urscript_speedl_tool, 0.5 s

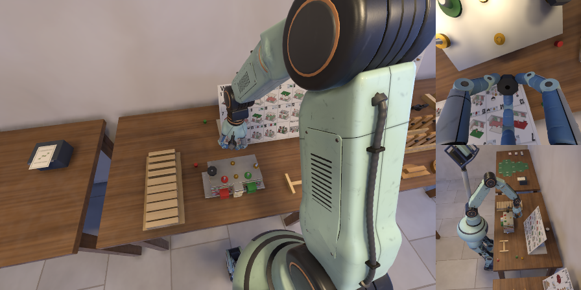R 58 608 414, -1 100 1, -77 -2 64, 30, tips 0 -24 146, 20 10 146, -20 11 146. Base. Head -10 56. Camera 754, 0 83 56, 100 0 0

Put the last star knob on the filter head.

speedl(in_tool([0.005, -0.197, -0.070, 0.00, 0.00, 0.00]), a=5)
rq_move(227)
set_thumb([0.000, 0.000, 0.000])
set_index([0.000, 0.000, 0.000])
set_middle([0.000, 0.000, 0.000])
set_base([0.000, 0.000, 0.000])
set_head([0.00, 0.00])
